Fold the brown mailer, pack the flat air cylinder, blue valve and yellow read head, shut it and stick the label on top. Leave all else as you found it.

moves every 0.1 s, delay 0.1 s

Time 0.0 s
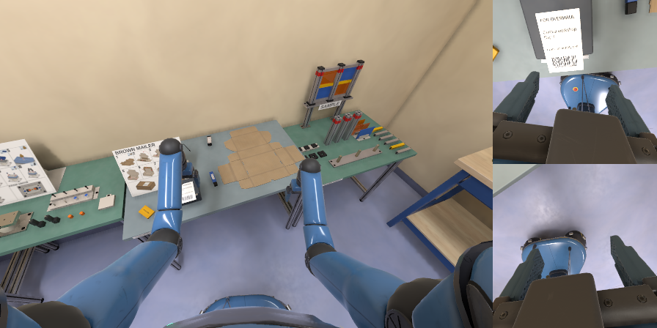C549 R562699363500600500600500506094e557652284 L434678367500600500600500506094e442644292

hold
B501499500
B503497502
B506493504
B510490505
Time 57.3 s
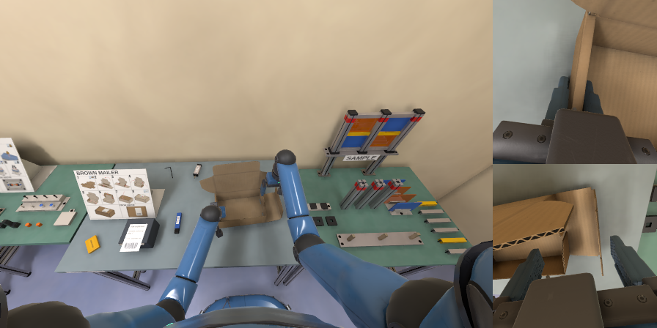C549 R532692367490599499599510513094e548649291 L465718357495586551599498512020e449660251

hold
hold
hold
R499520504
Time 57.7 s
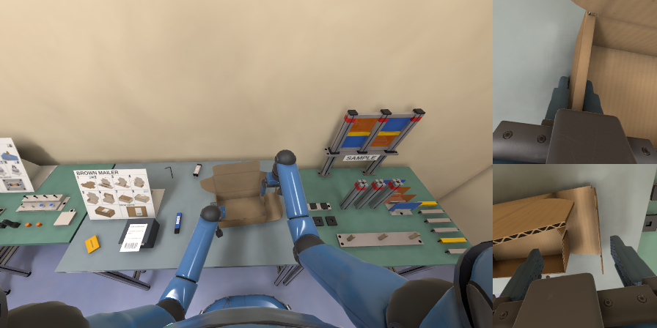C549 R532691367490599498599510514094e548649291 L465718357495586551599498512020e449660251

R499539506
R499545506
R499544506500499500500
R498544505
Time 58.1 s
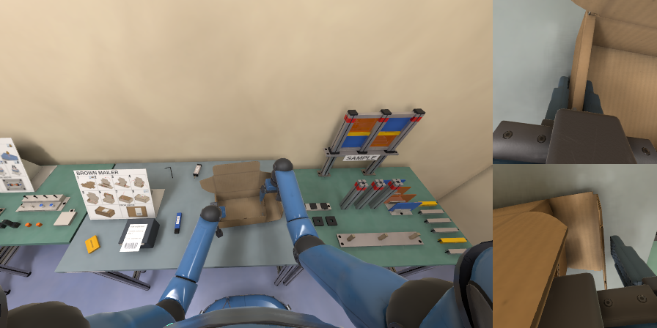C549 R531706368490599498598511514094e548649291 L465718357495586551599498512020e449660251

R497540505500499501500
R493522503499500507500
R490502502498500513500
R490487502498500516500
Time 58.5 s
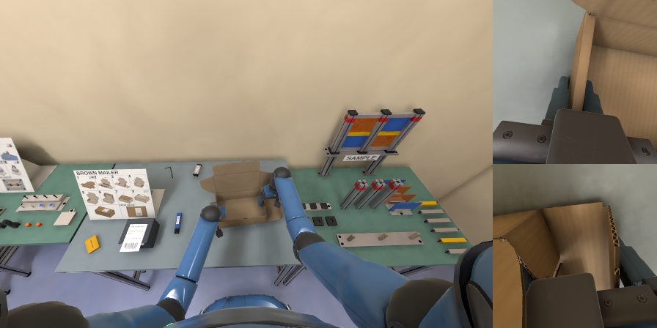C549 R529718368482598497597518514094e549648293 L465718357495586551599498512020e449660251

R488478501498500517500
R485475500500501517500
R483476500502502518500
R482478500504503518500
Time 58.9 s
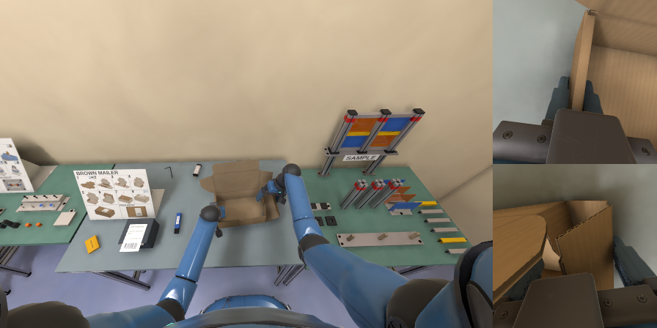C549 R525708368459591497590541513094e552649291 L464718357496586551599498512020e449660251

R483481500505504518500
R484488500504505517500
R486493500504505516500
R488496501504505515500
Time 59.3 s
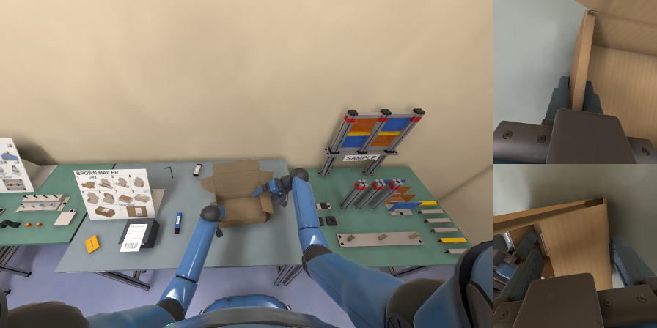C549 R518700367437577507577562512094e554652285 L464718357495586551599498512020e449660251

R490497501503504513500
R494500502501503508500
hold
R499502503499500501500
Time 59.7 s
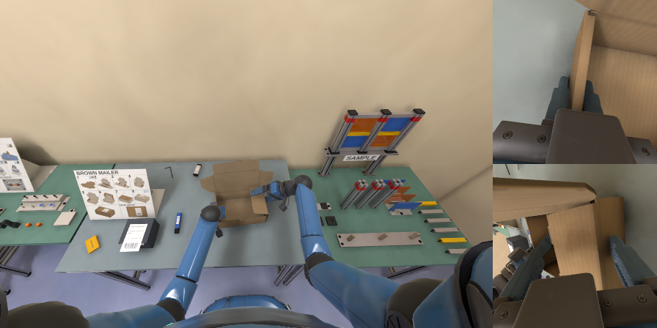C549 R515699366427566514568573510094e555655279 L464718357495586551599498512020e449660251

R499502503499500501472
hold
hold
hold
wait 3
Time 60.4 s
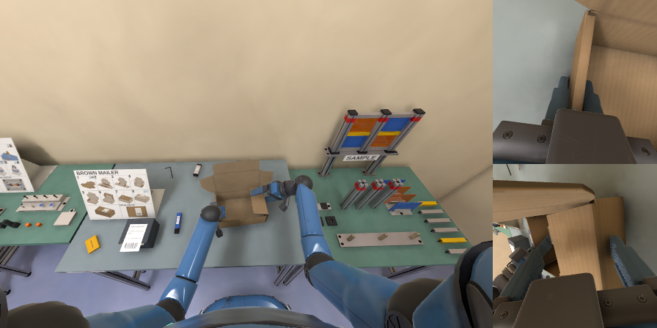C549 R516699366426566514567573510094e556654279 L464718357495586551599498512020e449660251

hold
hold
hold
R497503502500500499473
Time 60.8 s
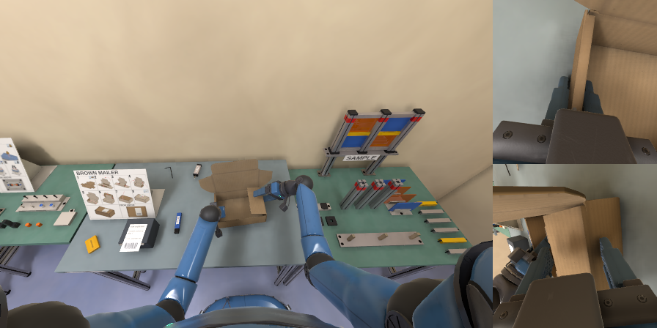C549 R516699366426566514568573510067e556654279 L464718357496586550599498512020e449660251

R501509503503501494500
R503514503505503489500
R500514502506504486500
R498511502507504485500
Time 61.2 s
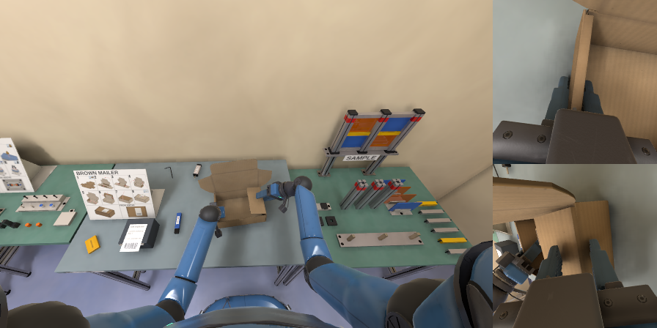C549 R518702367434573519575565512040e555655277 L464718357496586551599498511020e449660251

R496509502508504485500
R496510502508504484500
R497512502508503484500 L498515502
R497513503508502485500
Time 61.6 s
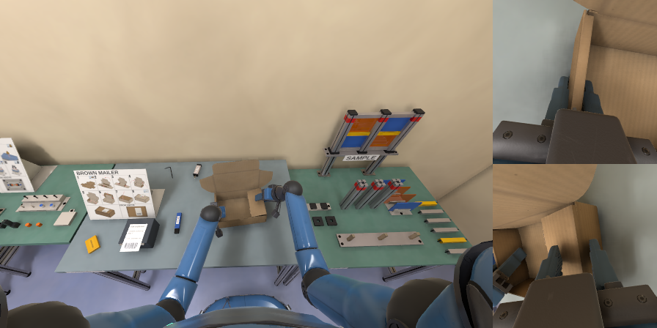C549 R518705367455583532589543514040e552658269 L464718358495586551599498512020e449660251

R497514503508502485500
R498514502508502485500
R498515502508502485500
R499515503508501486490
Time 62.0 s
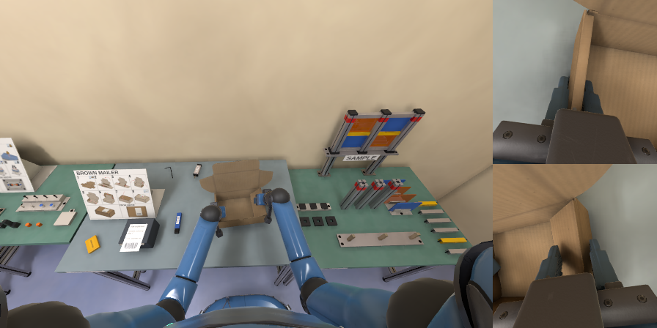C549 R517709367476586545597519515040e550659264 L465718357495586551599498512020e449660251

R503514503505500489484
R506512503502500493490
R507509504500500497477
R506506504
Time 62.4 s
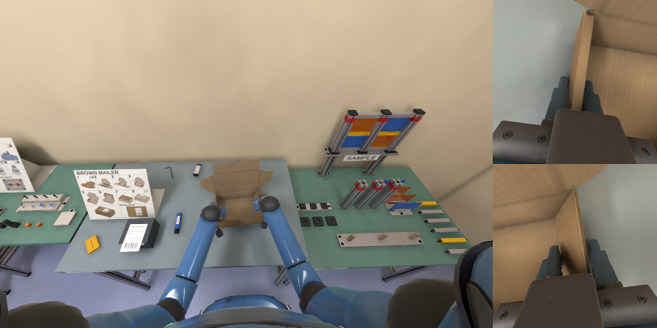C549 R518714367491585553599501515038e550659261 L465718357495586551599498512020e449660251

hold
R503502504500500499474
hold
hold
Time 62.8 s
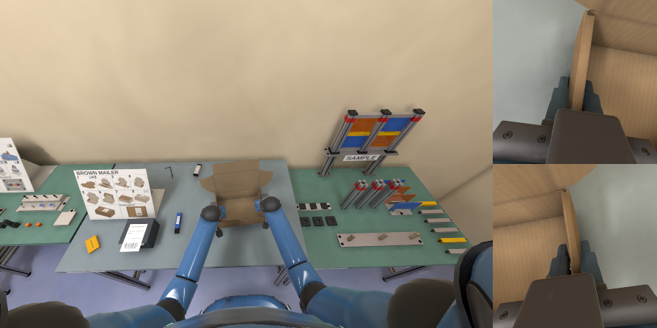C549 R520715367491585552599501515016e550659261 L464718357495586551599499512020e449660251

R499502503
hold
hold
hold
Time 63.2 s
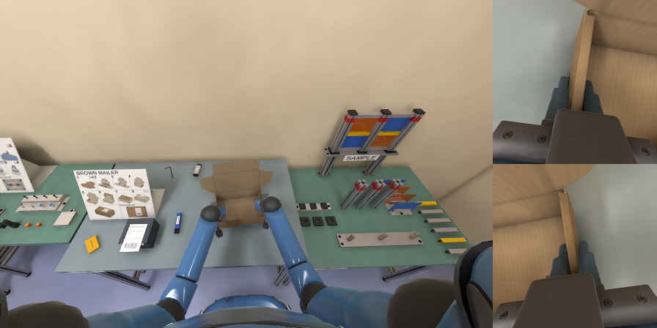C549 R520715367492585552599500515014e550659261 L465718357495586551599498512020e449660251

hold
hold
R498508503499500500505
R499513502
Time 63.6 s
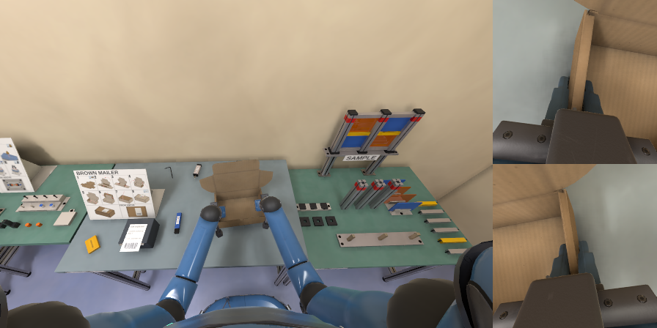C549 R520715367492585553599500515014e550659261 L464718357495586551599498512020e449660251

R499517502
R499520502
R499520502499500499505
R499519502
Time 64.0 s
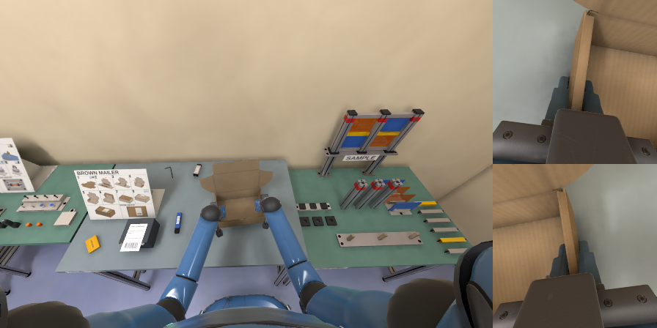C549 R520716368492584553599500515015e550659263 L465719358495586551599498512020e449660252

R498519502
R498519502
R499520502
R499521502
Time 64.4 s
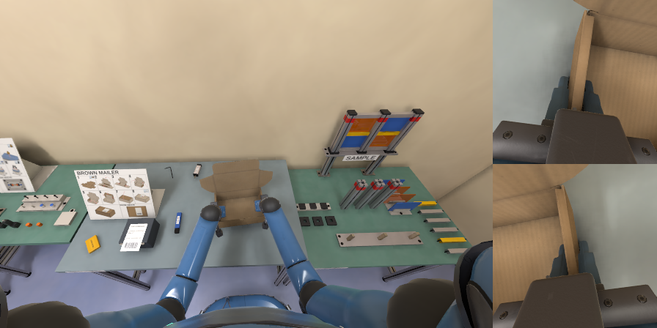C549 R520717368492585553599500514014e550659263 L464719359495586551599498512020e449660253

hold
R498520502500499500510
R498519502500499500506
R498519502
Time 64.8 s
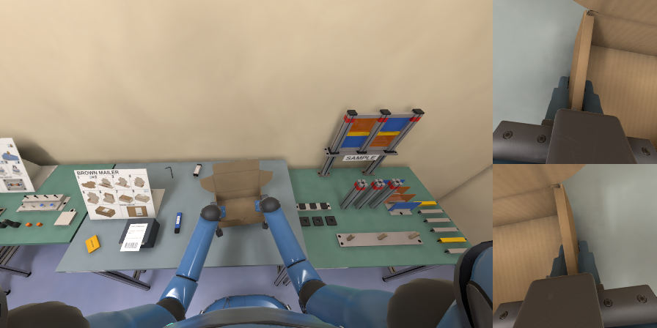C549 R520718368493585552599500514014e549659264 L464718358495586551599498512020e449660253

hold
hold
hold
R499492504503500500510 L498492502503499501510
